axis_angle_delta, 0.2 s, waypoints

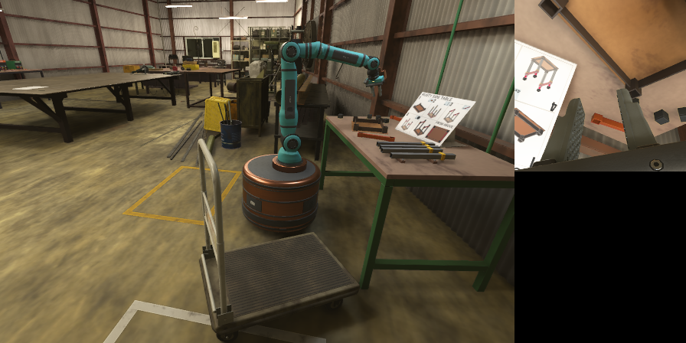R 650 63 967, 40 12 -91, -69 69 -21, 34. Base. Camera -163 -1858 1214, -1 91 -40, 100 1 1

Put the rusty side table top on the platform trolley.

position: 3.1 1.0 -5.1; rotation: -0.36 0.56 0.74 10.8
base: 0.0 0.0 0.0
